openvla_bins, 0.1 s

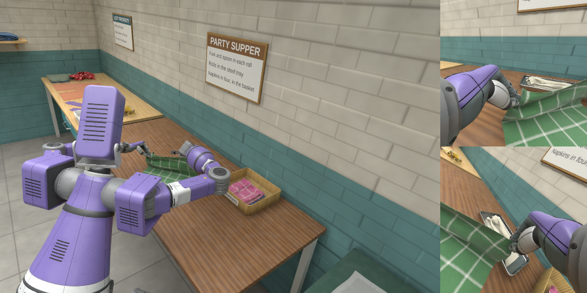R -150 75 1542, 2 70 72, 18 -71 68, 0, tips 13 42 124, 22 51 126, 4 49 125, -13 47 121. L -427 50 1632, 64 66 40, -28 69 -67, 0, tips 14 -38 125, 22 -47 125, 3 -48 126, -12 -47 121. Base. Camera 937, 7 -88 -46

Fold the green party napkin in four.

126 136 124 132 129 126 0 128 128 128 128 128 128 128 128 128 128 128 128 126 134 125 132 126 128 0 128 128 128 128 128 128 128 128 128 128 128 128 128 128 128
